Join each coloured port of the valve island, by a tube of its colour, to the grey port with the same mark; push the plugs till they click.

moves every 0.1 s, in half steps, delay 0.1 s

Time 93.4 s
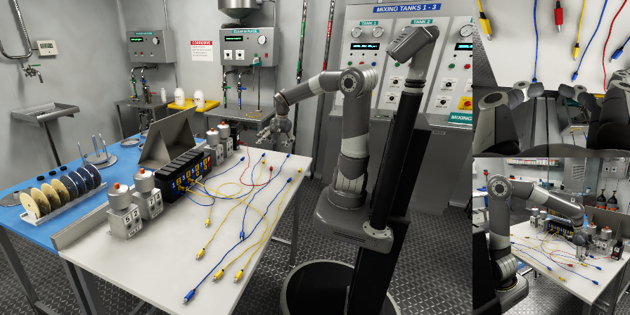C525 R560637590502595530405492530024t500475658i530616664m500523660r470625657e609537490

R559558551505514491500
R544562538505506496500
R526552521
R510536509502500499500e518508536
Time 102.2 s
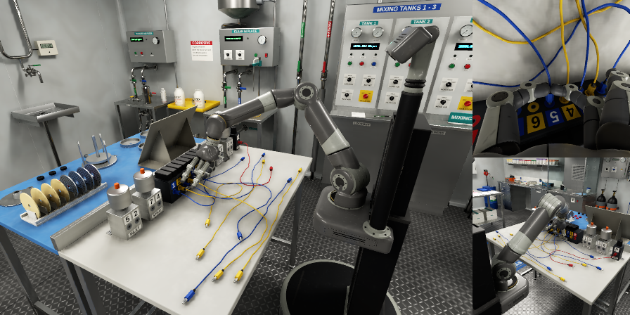C525 R459652522470594481457469415000t500485658i530607670m500508660r470607670e576560537

R493500503
Rt500503498m500495497r500499500
Rt500504498i500498501m500494497r500497502
Ri500496502m500493496r500495503
R497500503498500501500t500505498i500495503m500492496r500493504
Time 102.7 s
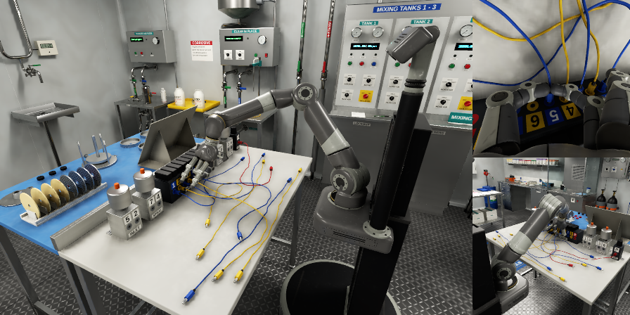C525 R459652522470594481457469415000t500485658i530607671m500508660r470606671e574561537

R498500505486500508500t500505497i500494503m500491495
R498500505476500515500i500494503r500495502
R499500507470498517500r500496502
R498500505468500518500i500496502r500496502
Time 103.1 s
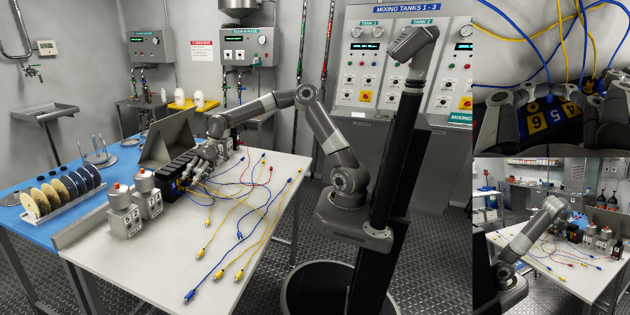C525 R459652522465590473459459418000t500485658i530600674m500508661r470599674e577563542

R498500505468500516500
R500500504470500515500
R499500503468500516500i500498501r500499500
R502500504470500515500
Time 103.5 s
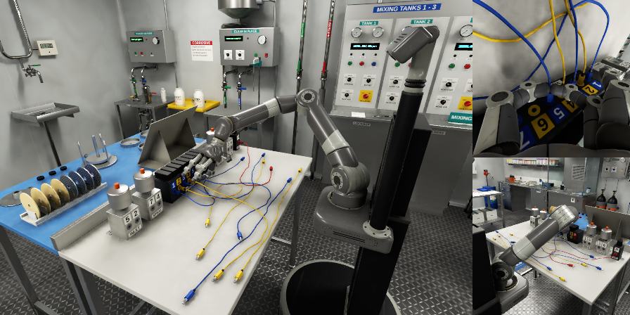C525 R458652522456577453466437430000t500485658i530596676m500508660r470595676e584572556

R500500504483504512500
R496498502494508507500
R494498502500510504500
R493500505502510504500
